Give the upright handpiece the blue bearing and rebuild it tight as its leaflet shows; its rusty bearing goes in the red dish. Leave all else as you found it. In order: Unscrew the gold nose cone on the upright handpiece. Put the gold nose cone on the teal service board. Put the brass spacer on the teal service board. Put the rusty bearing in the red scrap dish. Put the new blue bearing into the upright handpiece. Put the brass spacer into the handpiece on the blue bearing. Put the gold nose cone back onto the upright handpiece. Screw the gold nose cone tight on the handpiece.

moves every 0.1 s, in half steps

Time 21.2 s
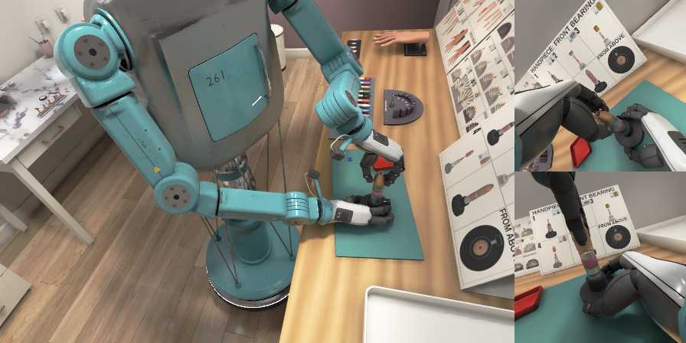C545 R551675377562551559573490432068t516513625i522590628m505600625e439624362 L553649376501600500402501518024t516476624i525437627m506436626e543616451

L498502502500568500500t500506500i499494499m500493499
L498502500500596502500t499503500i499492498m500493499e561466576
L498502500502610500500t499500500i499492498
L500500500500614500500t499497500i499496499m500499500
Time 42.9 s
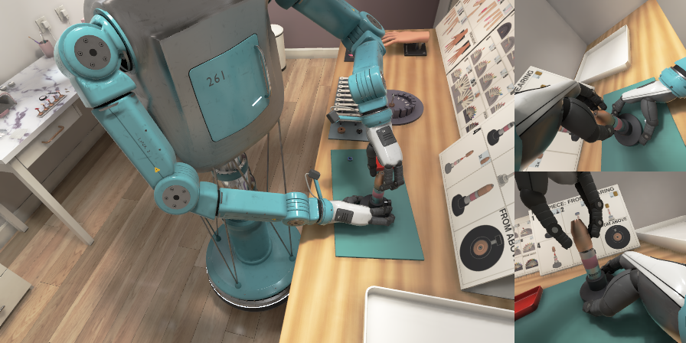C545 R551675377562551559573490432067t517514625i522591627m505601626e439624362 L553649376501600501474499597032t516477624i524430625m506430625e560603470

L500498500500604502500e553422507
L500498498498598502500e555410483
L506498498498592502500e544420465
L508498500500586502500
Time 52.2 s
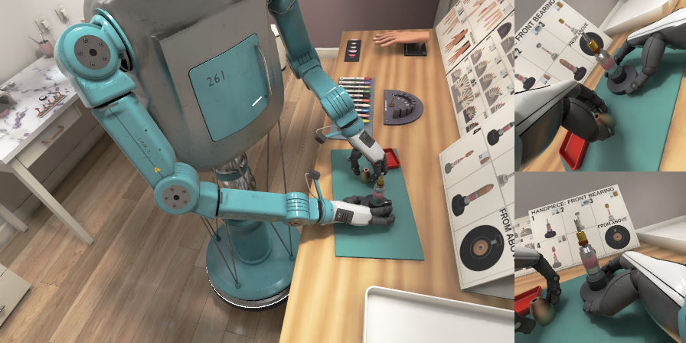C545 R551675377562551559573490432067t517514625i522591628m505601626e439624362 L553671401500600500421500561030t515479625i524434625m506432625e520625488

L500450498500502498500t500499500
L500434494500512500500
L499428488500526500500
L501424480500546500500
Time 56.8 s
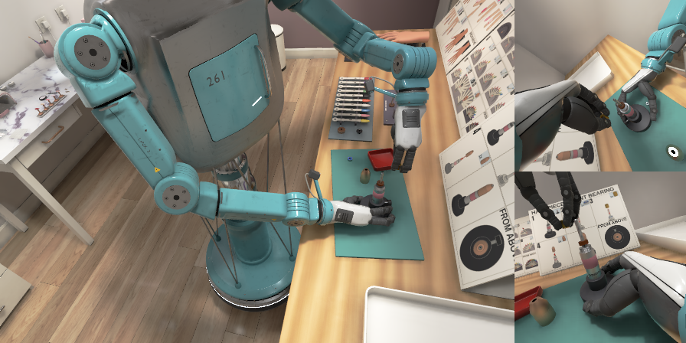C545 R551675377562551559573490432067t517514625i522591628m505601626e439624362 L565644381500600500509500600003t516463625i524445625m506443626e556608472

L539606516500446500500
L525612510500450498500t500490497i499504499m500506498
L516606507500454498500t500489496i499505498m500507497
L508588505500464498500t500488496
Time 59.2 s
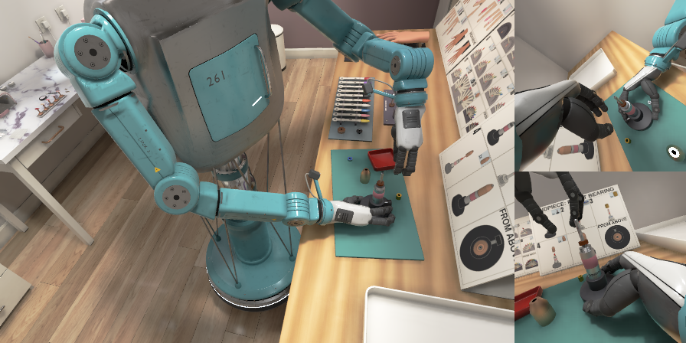C545 R551675377562551559573490432067t517514625i522591628m505601626e439624362 L563640380501600500514500599024t515473624i524434625m506433625e555608473

L438442474500548502500
L446476475500536502500
L465516484500520500500
L488544493
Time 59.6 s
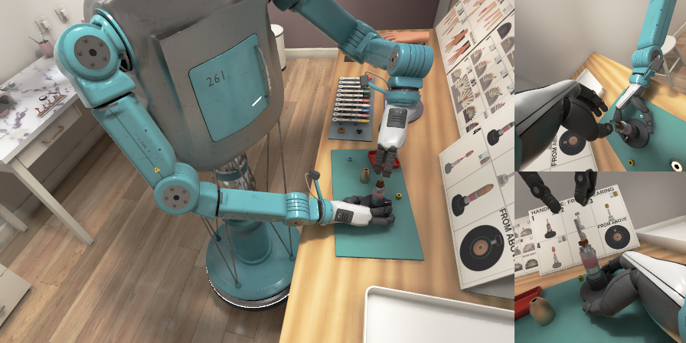C545 R551675377562551559573490432067t517514625i522591628m505601626e439624362 L553638376501600500535500594023t516472624i524434625m506433625e557606466

L498560498
L502558500
L500550500
L500536500
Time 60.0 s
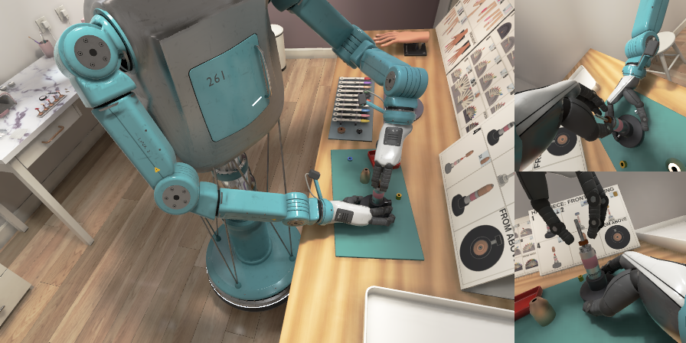C545 R551675377562551559573490432067t517514625i522591628m505601626e439624362 L553649376501600500535500594023t516472624i524434625m506433625e554610467

L500520500
hold
hold
L500500500
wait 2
Lt500496500i500506500m500505500
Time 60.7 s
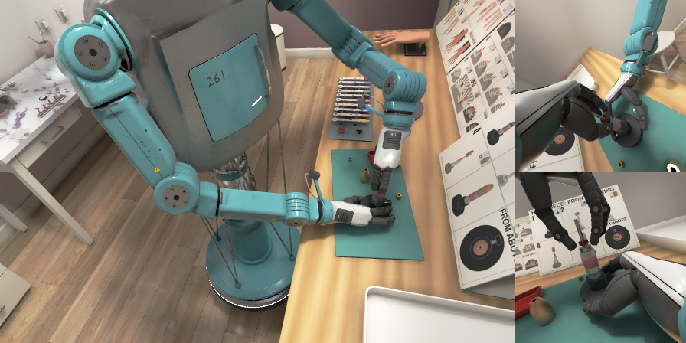C545 R551675377562551559573490432067t517514625i522591628m505601626e439624362 L553651376501600500535500594023t516472624i524434626m506433625e553610467

hold
Li500506500m500505500
Lt499497500i499506500m500505500
Lt499497500i499506500m500505500
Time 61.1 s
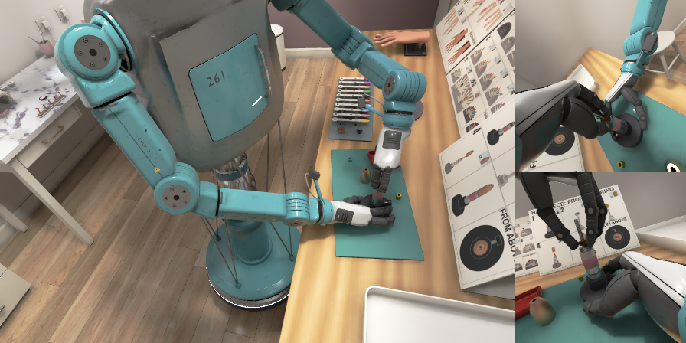C545 R551675377562551559573490432067t517514625i522591628m505601626e439624362 L554651376501600500535500594012t515468624i524442626m506440625e553610467

Li500506499m500505500
Lt500501501i500505500m500501500
Lt501496499i500503499m500502499
Lt501490497i499503498m500504497
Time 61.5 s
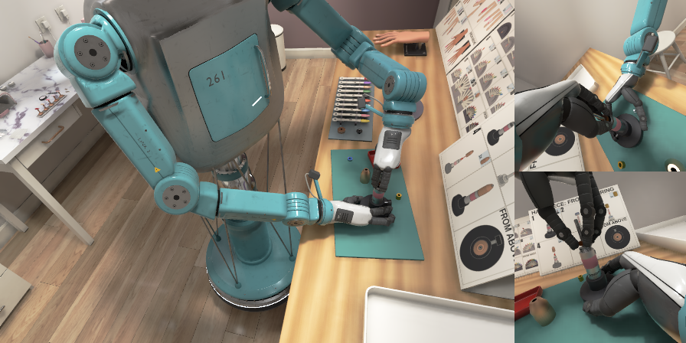C545 R551675377562551559573490432067t517514625i522591628m505601626e439624362 L553651376501600499535500594009t515468624i524446626m507441626e553610467

Lt501488496i498504497m500505497
L500490500t501492498i499503499
L500468500t501492498i499504499
L502450500i499505499e508492494
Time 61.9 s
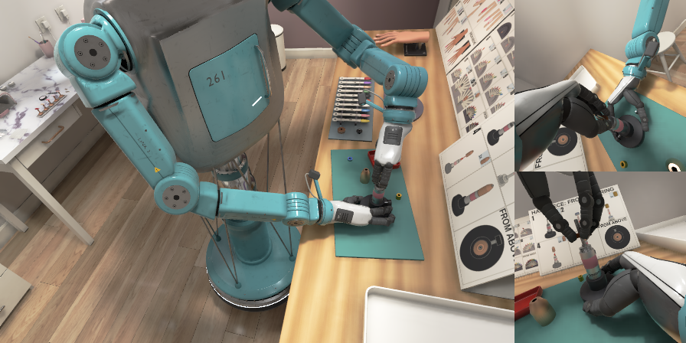C545 R551675377562551559573490432067t517514625i522591628m505601626e439624362 L554646376501600499535500594007t516466624i524445625m507442625e554610467

L500444500m499505498
L500442502
L502442504t500491497m499506498
L511458523
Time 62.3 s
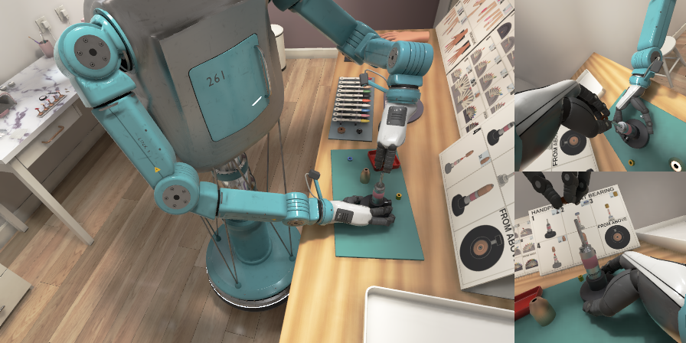C545 R551675377562551559573490432067t517514625i522591628m505601626e439624362 L554634377501600499535500594007t516466624i524446626m506442625e557607466

L523488551
L533520576i499505498
L540544588500498502500
L542564590t500490497
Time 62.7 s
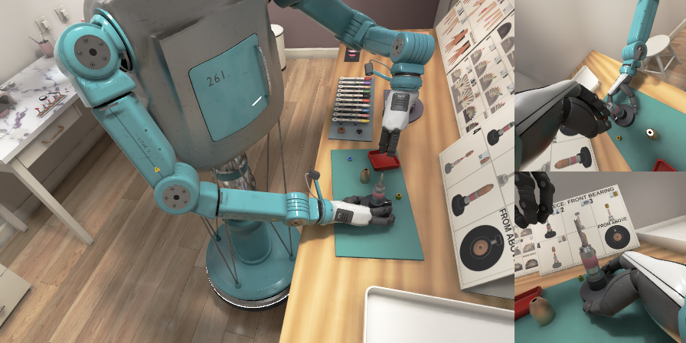C545 R551675377562551559573490432067t517514625i522591628m505601626e439624362 L561639393500600499534501594006t515466624i524446625m506442625e558604481

L539576586
L537580582
L535582580502498500500t501489497
L533578572
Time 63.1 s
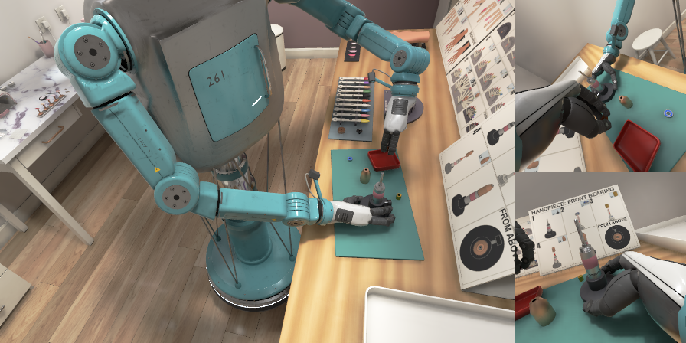C545 R551675377562551559573490432067t517514625i522591628m505601626e439624362 L569657411500600500533500594006t515466624i524446625m506442625e553602497

L526568561
L516556539i498505498m500506497
L507542518t501488496
L502528504
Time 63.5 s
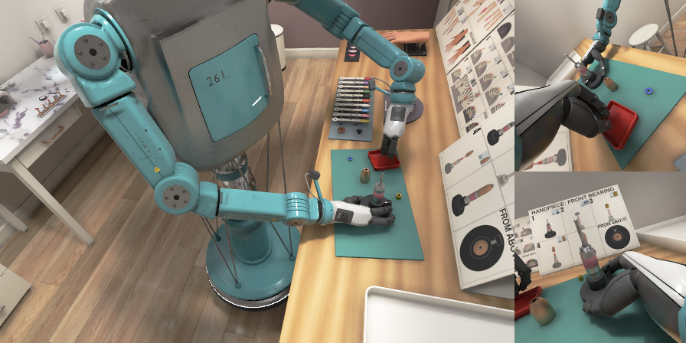C545 R551675377562551559573490432067t517514625i522591628m505601626e439624362 L572667418500600500533500594006t515466624i523446625m506442625e550603500

hold
hold
L500500498
hold
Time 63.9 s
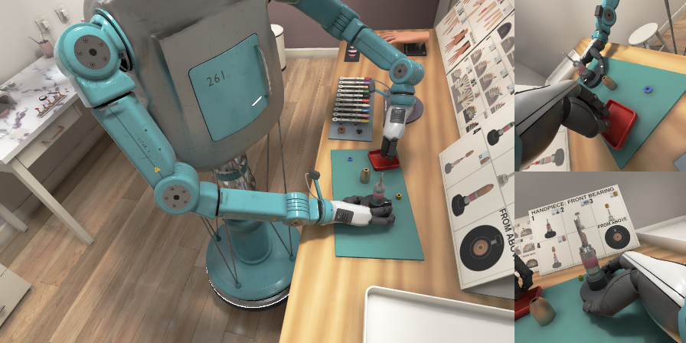C545 R551675377562551559573490432067t517514625i522591628m505601626e439624362 L572668418500600500533500594006t515465624i523446625m506442625e550603500

L500506500
L500518500
L500526500
L500528500
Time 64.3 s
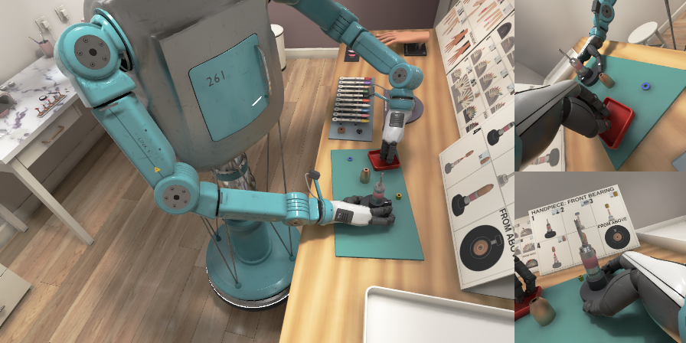C545 R551675377562551559573490432067t517514625i522591628m505601626e439624362 L572672418500600500533500594006t515465624i523446625m506442625e549605499

L500520500
hold
hold
hold
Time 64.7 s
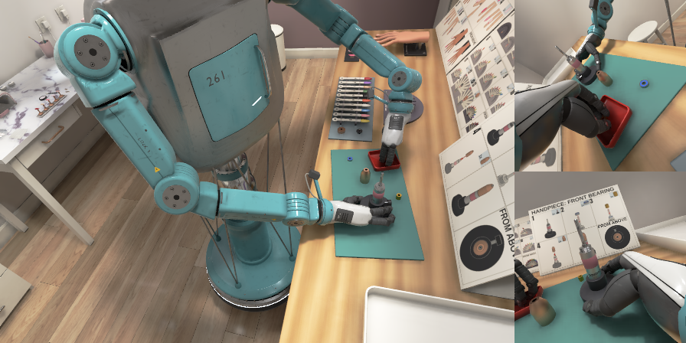C545 R551675377562551559573490432067t517514625i522591628m505601626e439624362 L572674418500600500533500594006t515465624i523446625m506442625e549606498

Lt500491497i499504498m500505498
Lt500497499i500501499m500502499
L502502498t500501500i500499500m500499500
L502496498t500501500i500499500m500498500
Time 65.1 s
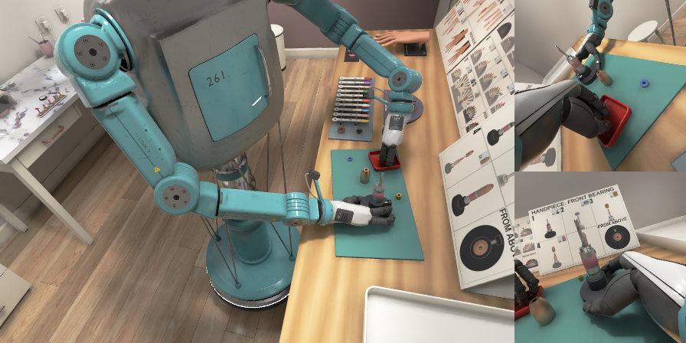C545 R551675377562551559573490432067t517514625i522591628m505601626e439624362 L572674418500600500533500594009t515467624i524445625m506441625e549606498

L500474500t500501500i500498500m500498500
L500452500t500502500i500497500m500498500
L500448500t500505500i500493500m500495500
L500456500t500505500i500492500m500495500
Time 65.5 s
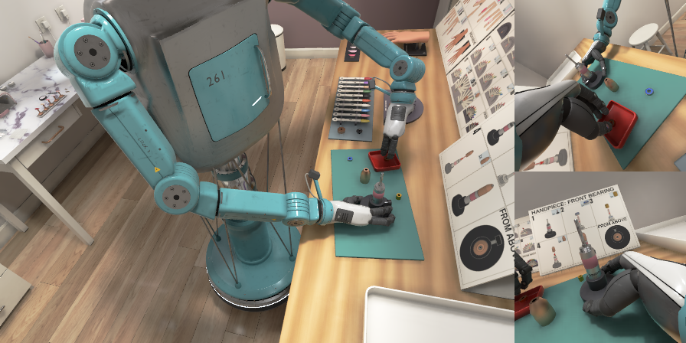C545 R551675377562551559573490432067t517514625i522591628m505601626e439624362 L572665418500600500533500594017t515470624i524440625m506437625e551602500

L500476500t500503500
L500492500t501500500
Lt500499500
Li500499500
hold
Lt500504501i500494502m500504498
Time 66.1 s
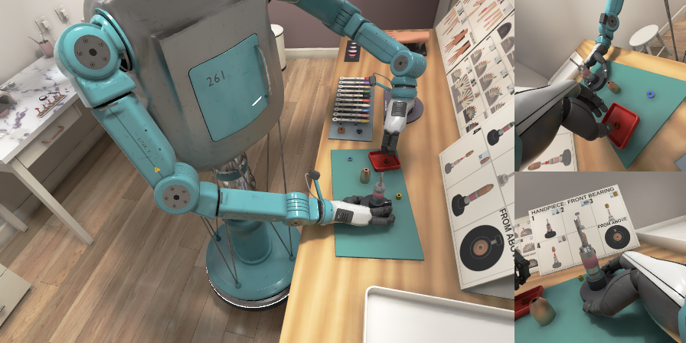C545 R551675377562551559573490432067t517514625i522591628m505601626e439624362 L572663418500600500533500594022t515471624i524435625m506435625e551601501

Lt500517503i498481503m499516486
Lt500530501i497468501m499523467
Lt500535498i494467497m500518460
Lt500526496i494478495m501507468
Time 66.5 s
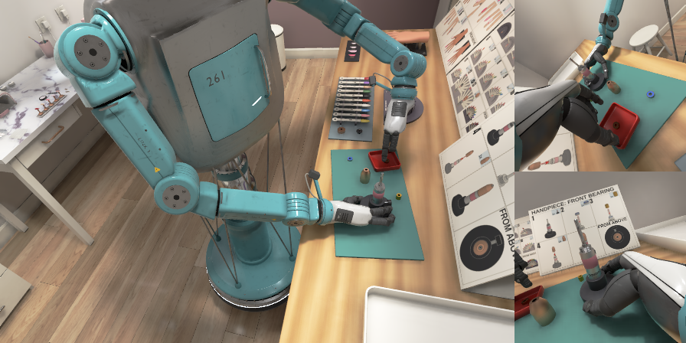C545 R551675377562551559573490432067t517514625i522591628m505601626e439624362 L572663418500600500533500594052t515498626i521404627m505457594e551601501

Li495490497
Lm501500494
Lm500499496
Lm500499496
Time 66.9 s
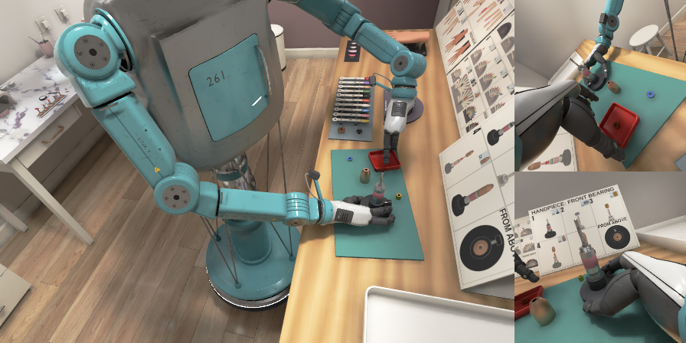C545 R551675377562551559573490432067t517514625i522591628m505601626e439624362 L572663418500600500533500594071t515512623i516395624m506458577e551601501

hold
hold
hold
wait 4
L496492500t500491502i499509502
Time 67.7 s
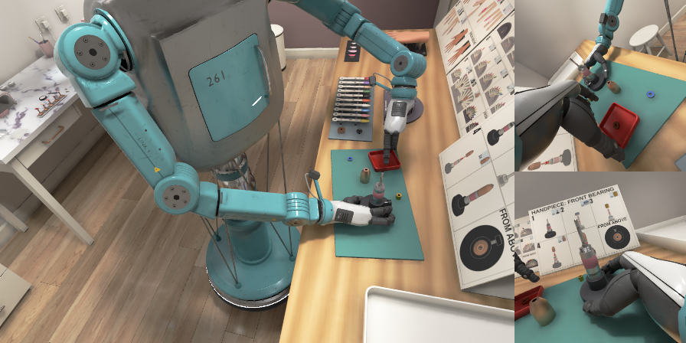C545 R551675377562551559573490432067t517514625i522591628m505601626e439624362 L572663418500600500533500594071t515512623i516395624m506457574e551601501

L490484503t500486502i499514502
L480494505t501485500i500516498
L470510506500502500500t500488495i500512494
L466518508t500489489i500510487
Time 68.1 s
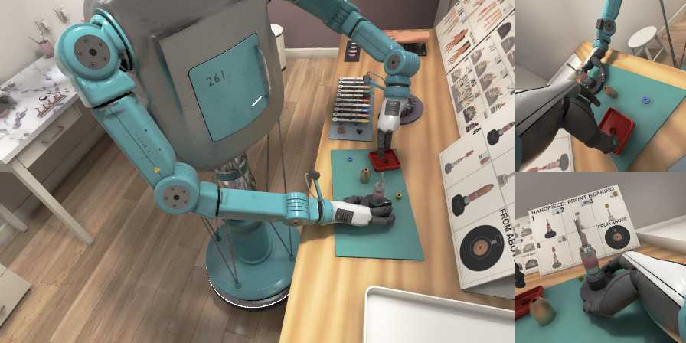C545 R551675377562551559573490432067t517514625i522591628m505601626e439624362 L567662419500600500534500594044t515494622i515414621m506457574e551600504

L464518508500502500500t501489484i501511485
L466518508500504500500t501491487i501510489
L466518508t501491492i501508495
L464518508500502500500t499498499i499499501
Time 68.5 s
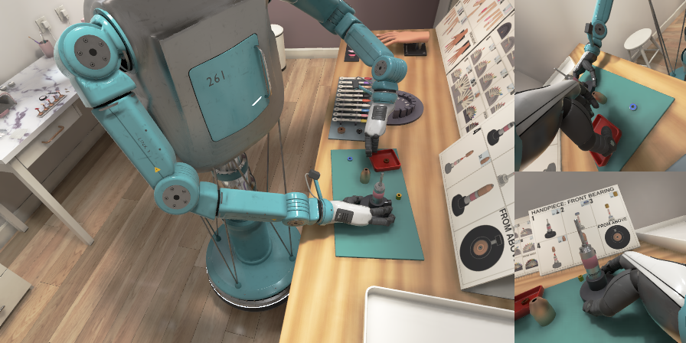C545 R551675377562551559573490432067t517514625i522591628m505601626e439624362 L559666421500600500536500593025t516482607i516426608m506457574e548601506

L464516508500502500500t500500499i501503499
L466516508500502500500t500496499
L466518508500502500500t500497498i501505497
L468518506500502500500t500498499i500501500
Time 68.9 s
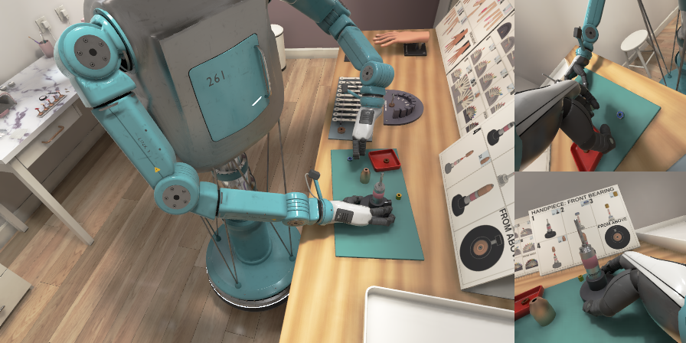C545 R551675377562551559573490432067t517514625i522591628m505601626e439624362 L552670422501600500537500593021t516480606i517429607m506457574e545601509

L470518506i500501500
L482518503500502500500t500498500i500503500m500500498
L494520502t501499500i499500500m500499500
L500520500t500498500i500502500m500500499
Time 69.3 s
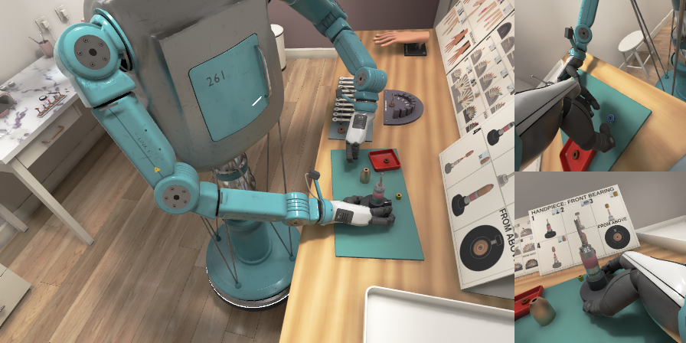C545 R551675377562551559573490432067t517514625i522591628m505601626e439624362 L549674423501600500538500592020t517478606i517430607m506456573e543603509

L500518500i500498500m500500501
L500512500
hold
hold
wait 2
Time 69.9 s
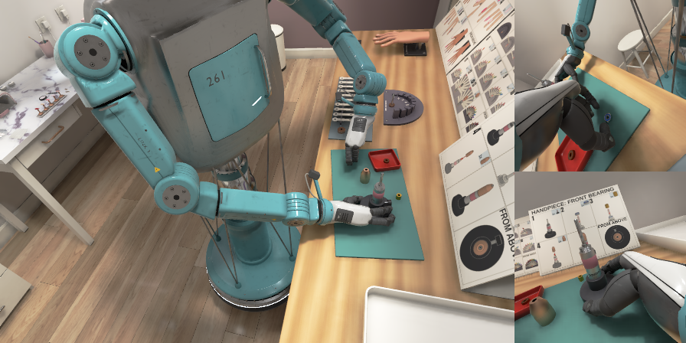C545 R551675377562551559573490432067t517514625i522591628m505601626e439624362 L549676423500600500538500592020t516477606i517429607m506457574e542604508

L496508502t501498500i500502500
L492516504
L494520502
L498518500
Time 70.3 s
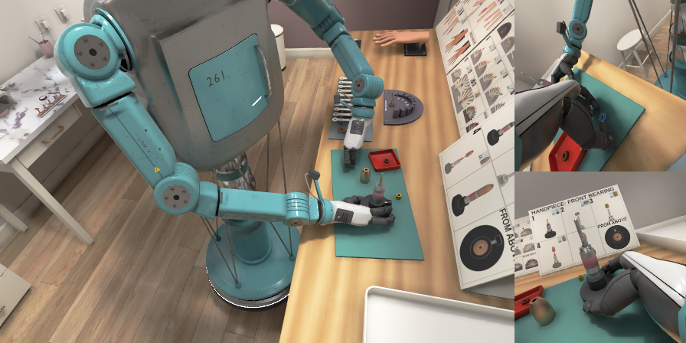C545 R551675377562551559573490432067t517514625i522591628m505601626e439624362 L548679423501600500538500592017t517476606i517430607m506457574e541605508

Lt500497499i500503499m500500498
Lt500499500i500500501m500500501
Lt500499500i500502500m500500499
Lt500496499i501505499m500500497
Lt500494498i501507497
